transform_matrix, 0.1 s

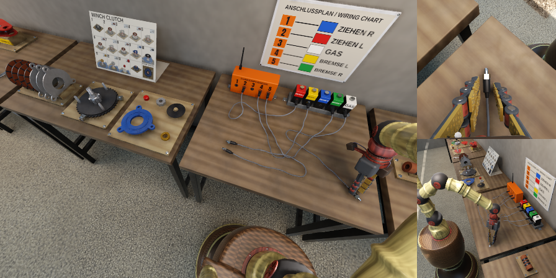R 443 -247 36, -23 -26 -94, -75 66 1, 25. Base. Camera 39 215 736, 48 20 -85, 38 -93 0
matrix: -0.618 -0.752 -0.231 0.443 -0.707 0.659 -0.256 -0.247 0.345 0.005 -0.939 0.036; gripper: 0.025
base: 0.000 0.000 0.000

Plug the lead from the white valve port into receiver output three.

matrix: -0.619 -0.752 -0.228 0.443 -0.707 0.659 -0.256 -0.247 0.343 0.003 -0.939 0.027
